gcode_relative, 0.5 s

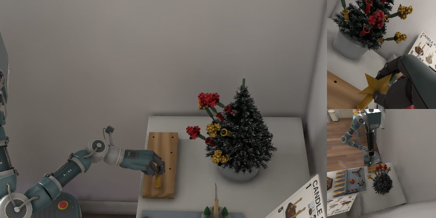R 541 -261 121, 45 -11 -89, 86 -20 47, 15, tips 15 33 124, 24 62 125, 6 63 125, -10 40 64, -22 39 58. Camera 466 -1380 1530, 7 70 -71, 98 -17 -6

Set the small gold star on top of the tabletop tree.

G91 G1 X7.1 Y2.2 Z69.9 A0.0 B0.0 C0.7 S0.0
M100 (thumb) 0.5 1.6 -0.1
M100 (index) -0.3 -1.1 -0.3
M100 (middle) 0.0 -1.0 0.0
M100 (ring) 0.1 -0.1 -3.8
M100 (little) 0.1 0.3 -2.5
